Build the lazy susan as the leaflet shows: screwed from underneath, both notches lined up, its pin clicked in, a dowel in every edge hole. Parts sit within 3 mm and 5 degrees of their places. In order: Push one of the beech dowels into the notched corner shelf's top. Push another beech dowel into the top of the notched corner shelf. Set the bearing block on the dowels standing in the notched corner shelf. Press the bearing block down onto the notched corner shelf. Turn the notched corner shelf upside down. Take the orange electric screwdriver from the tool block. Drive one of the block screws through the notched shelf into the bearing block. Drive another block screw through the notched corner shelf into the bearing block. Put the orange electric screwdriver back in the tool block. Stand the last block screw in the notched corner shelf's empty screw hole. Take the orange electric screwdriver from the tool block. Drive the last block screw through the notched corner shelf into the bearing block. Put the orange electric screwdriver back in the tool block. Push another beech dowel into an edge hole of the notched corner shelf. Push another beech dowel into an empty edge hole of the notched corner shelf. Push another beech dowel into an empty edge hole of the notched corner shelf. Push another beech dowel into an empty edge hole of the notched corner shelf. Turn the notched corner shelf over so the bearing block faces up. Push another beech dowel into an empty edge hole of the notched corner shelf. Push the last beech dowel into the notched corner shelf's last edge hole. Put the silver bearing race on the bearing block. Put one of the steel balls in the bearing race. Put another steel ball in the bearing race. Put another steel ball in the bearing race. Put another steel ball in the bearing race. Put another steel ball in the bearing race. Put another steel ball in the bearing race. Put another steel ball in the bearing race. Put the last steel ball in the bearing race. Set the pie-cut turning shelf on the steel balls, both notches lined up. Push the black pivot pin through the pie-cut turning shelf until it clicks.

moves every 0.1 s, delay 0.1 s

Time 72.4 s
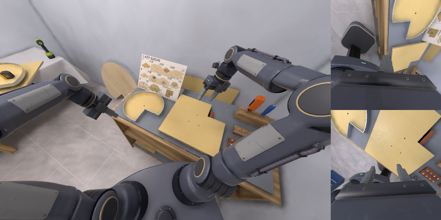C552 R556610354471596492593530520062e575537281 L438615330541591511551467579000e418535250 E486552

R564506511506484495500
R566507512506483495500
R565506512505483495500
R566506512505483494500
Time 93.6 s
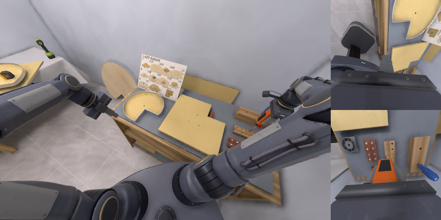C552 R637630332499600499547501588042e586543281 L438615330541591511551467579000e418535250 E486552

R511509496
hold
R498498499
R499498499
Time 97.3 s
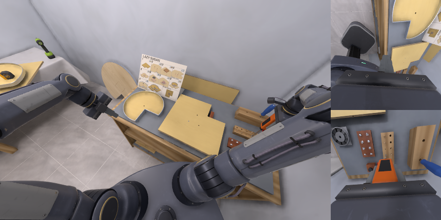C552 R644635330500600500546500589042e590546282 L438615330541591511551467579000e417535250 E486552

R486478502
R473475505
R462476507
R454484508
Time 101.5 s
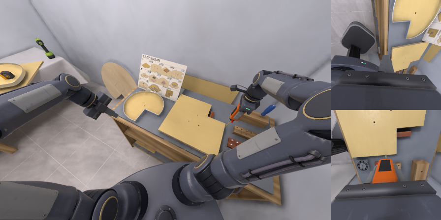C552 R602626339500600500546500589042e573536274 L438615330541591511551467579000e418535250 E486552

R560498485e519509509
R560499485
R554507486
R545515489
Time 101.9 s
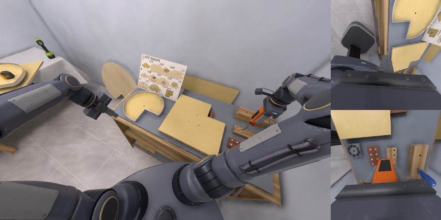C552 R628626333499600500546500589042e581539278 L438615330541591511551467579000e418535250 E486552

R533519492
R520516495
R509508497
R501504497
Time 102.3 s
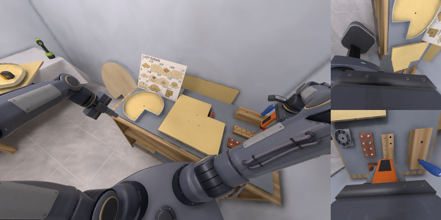C552 R643633330500600501546500589042e589545281 L438615330541591511551467579000e417535250 E486552

hold
hold
hold
hold
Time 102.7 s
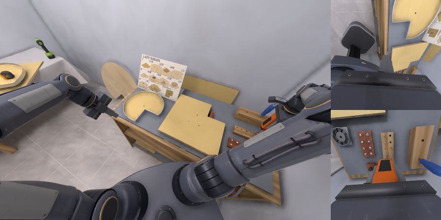C552 R644635330500600500546500589042e590546282 L438615330541591511551467579000e417535250 E486552

R498497499
hold
R498497498
hold
hold
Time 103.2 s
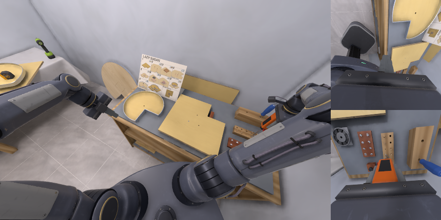C552 R644634330500600500546500589042e590546282 L438615330541591511551467579000e417535250 E486552

R499498499
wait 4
R507498495
R514499491500501500500
R516499490
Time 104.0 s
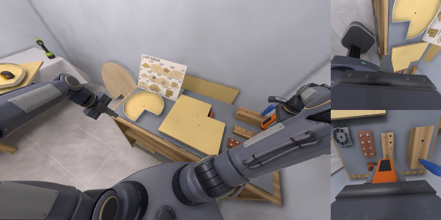C552 R645634330500600500546500589042e590546282 L438615330541591511551467579000e418535250 E486552

R513498491
R508498494
hold
hold
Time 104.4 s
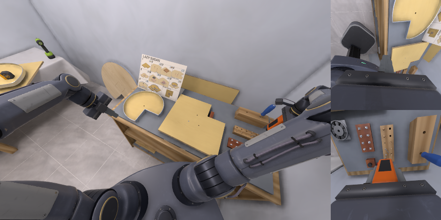C552 R651635326500600500547500588042e593548282 L438615330541591511551467579000e417535250 E486552

hold
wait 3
R499502499
R499506499
R499507498
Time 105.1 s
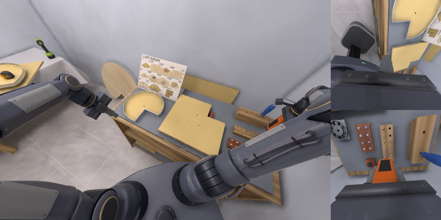C552 R651635327500600500547500588042e593548282 L438615330541591511551467579000e417535250 E486552

R499505498
R499504498
R498504499
hold
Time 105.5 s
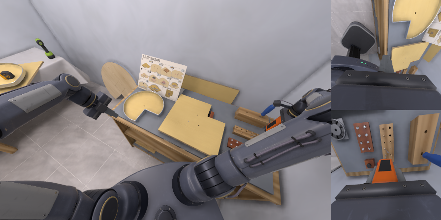C552 R651638327500600500547500588042e594548282 L438615330541591511551467579000e418535250 E486552

hold
hold
hold
R499502498
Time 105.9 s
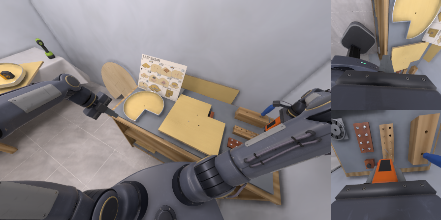C552 R651638327500600500547500588042e594548283 L438616330541591511551467579000e418535250 E486552

hold
hold
hold
hold
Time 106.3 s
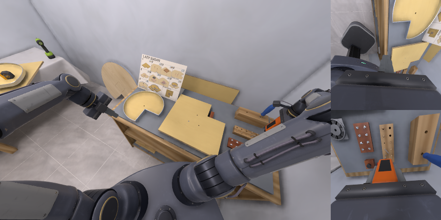C552 R651638327500600501547499588042e594548283 L438616330541591511551467579000e418535250 E486552

hold
hold
R499496498
R499491498
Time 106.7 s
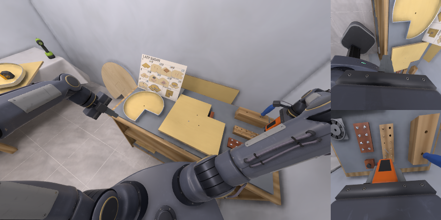C552 R651638327500600500547499588042e594548283 L438615330541591511551467579000e418535250 E486552

R500486499
R499484499
R499483499
R498483499
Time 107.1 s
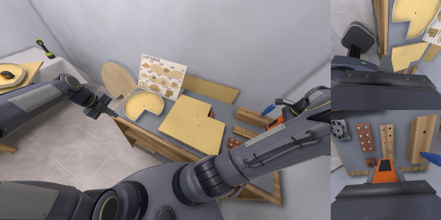C552 R650634326500600500547500588042e592547282 L438615330541591511551467579000e417535250 E486552

R494483500
R488482502
R476480504
R465481507
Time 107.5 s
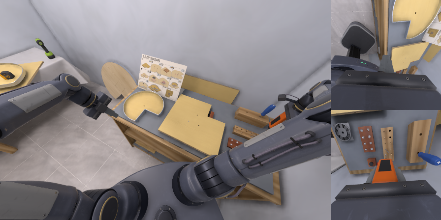C552 R648628327500600500547500588042e589545281 L438615330541591511551467579000e417535250 E486552

R458487509
R457494509
R457497510
R456498510
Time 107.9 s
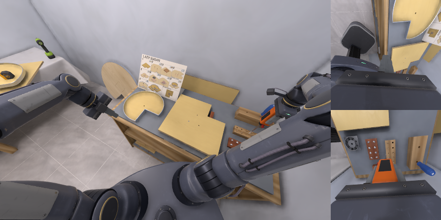C552 R632623331500600500547500588042e580539277 L438615330541591511551467579000e418535250 E486552

R455498510
R456498509
R457498509
R457498509
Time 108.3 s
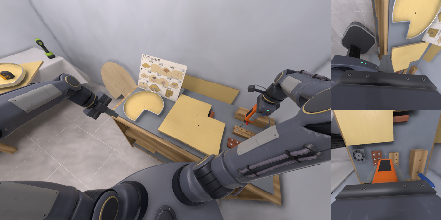C552 R613623336500600500547500588042e574536274 L438615330541591511551467579000e418535250 E486552

R456498510
R457498510
R456498510
R456498509
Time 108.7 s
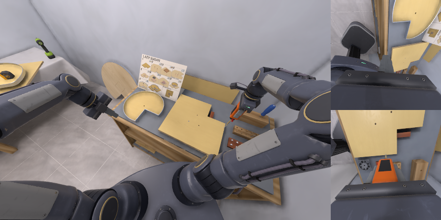C552 R595623340500600500547500588042e571535271 L438615330541591511551467579000e418535250 E486552

R457498509
R457499510
R457502510
R458504509
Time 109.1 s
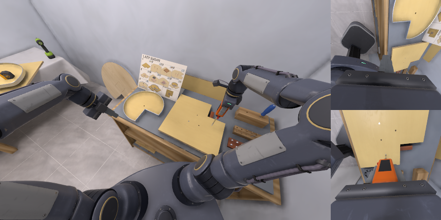C552 R576623345500600500547500588042e572535272 L438615330541591511551467579000e418535250 E486552

R464506508
R473507506
R486505502
R495501500
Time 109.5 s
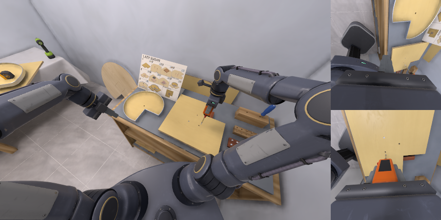C552 R560626349500600500547500588042e575537278 L438615330541591511551467579000e418535250 E486552

R500498499500500500500
hold
R500498499
hold
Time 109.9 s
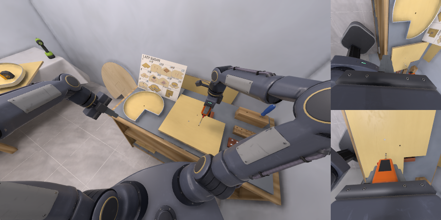C552 R559626349500600500547500588042e575537279 L438615330541591511551467579000e418535250 E486552

hold
R501499499
hold
R501499499
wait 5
R500504498
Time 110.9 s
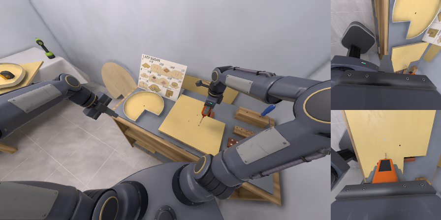C552 R559627349500600500547500588042e575537279 L438615330541591511551467579000e418535250 E486552

R500509498
R500511499e507504506
R500510499
R500510498
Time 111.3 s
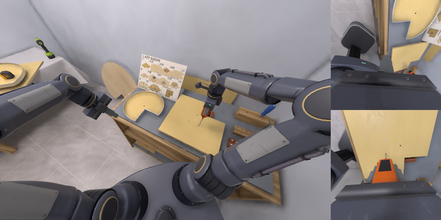C552 R559630349500600500547500588042e577538280 L438615330541591511551467579000e418535250 E486552

R499509499
hold
R500500499
hold
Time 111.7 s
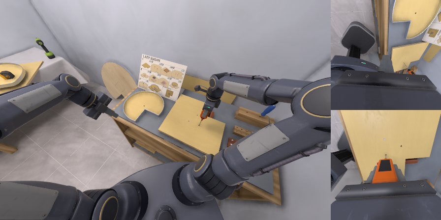C552 R559634349500600500547500588042e578539282 L438616330541591511551467579000e418535250 E486552

hold
R500500498
R500503498
R500505499
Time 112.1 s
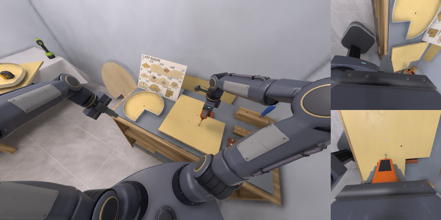C552 R559635349500600500547500588042e578539282 L438616330541591511551467579000e418535250 E486552

R500506499
R500507499
hold
hold
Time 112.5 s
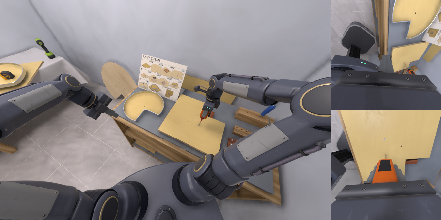C552 R559635349500600500547500588042e579539283 L438616330541591511551467579000e418535250 E486552

hold
hold
R501507498
hold
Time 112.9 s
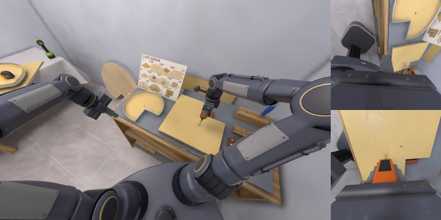C552 R559635349500600500547500588042e579540283 L438616330541591511551467579000e418535250 E486552

hold
hold
hold
R501507498
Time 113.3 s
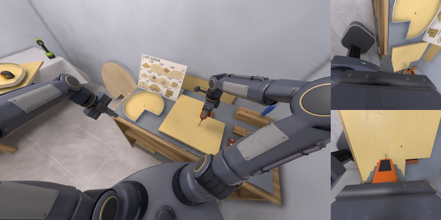C552 R559635349500600500547500588042e579540283 L438616330541591511551467579000e418535250 E486552

hold
hold
hold
hold
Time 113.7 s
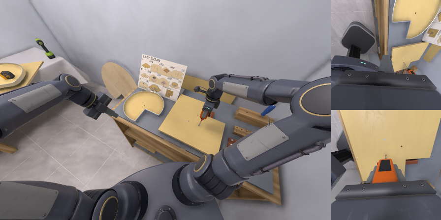C552 R559636349500600500546500589042e579540283 L438616330541591511551467579000e418535250 E486552

hold
R501507499
hold
hold
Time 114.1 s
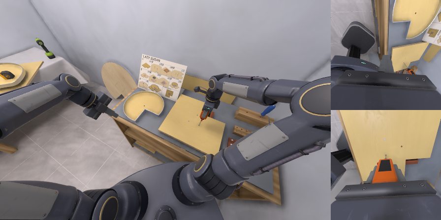C552 R559636349500600500546500589042e579540284 L438616330541591511551467579000e418535250 E486552

hold
R501507498
hold
hold
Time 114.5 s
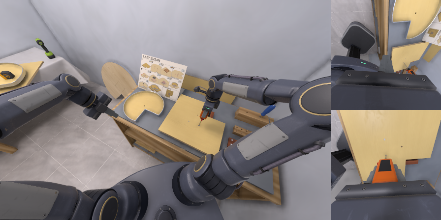C552 R559636349500600500546500589042e579540284 L438616330541591511551467579000e418535250 E486552

hold
hold
R501507498
hold
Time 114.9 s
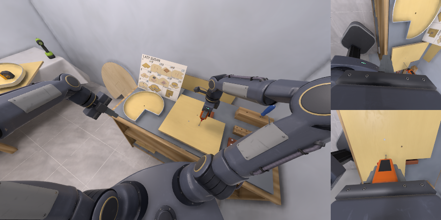C552 R559636349500600500546500589042e579540284 L438616330541591511551467579000e418535250 E486552

hold
hold
R501507499
hold
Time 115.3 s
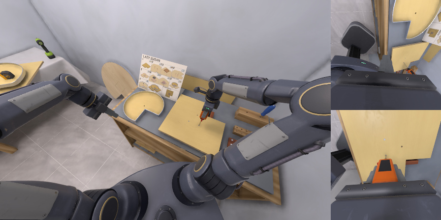C552 R559637349500600500546500589042e579540284 L438616330541591511551467579000e418535250 E486552

hold
R501507498
hold
hold
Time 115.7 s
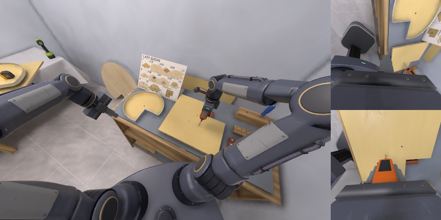C552 R559637349500600500546500589042e579540284 L438616330541591511551467579000e418535250 E486552

hold
R501507498
hold
hold
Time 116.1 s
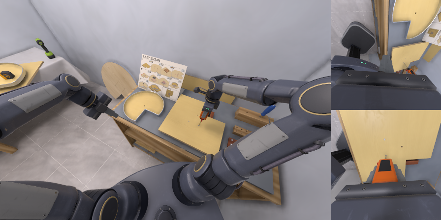C552 R559637349500600500546500589042e579540284 L438616330541591511551467579000e418535250 E486552

R501507499
hold
hold
hold
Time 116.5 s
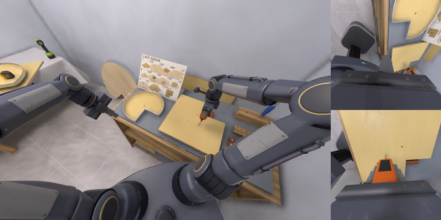C552 R559637349500600500546500589042e580540284 L438616330541591511551467579000e418535250 E486552

R501507498
hold
hold
R501500498
R501493498
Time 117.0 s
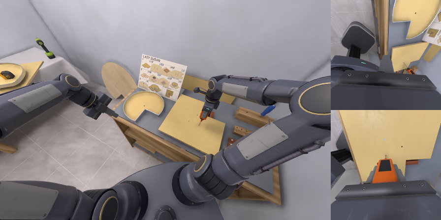C552 R559637349500600500546500589042e580540284 L438616330541591511551467579000e418535250 E486552

R504485499
R509478501
R520472504
R532470508
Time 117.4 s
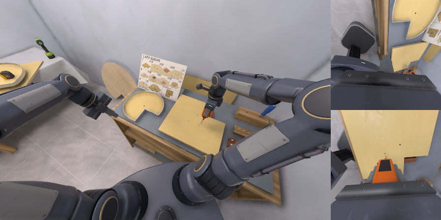C552 R562631350500600500547500588042e578539281 L438615330541591511551467579000e418535250 E486552

R546478511
R557488514
R561496515
R560499515
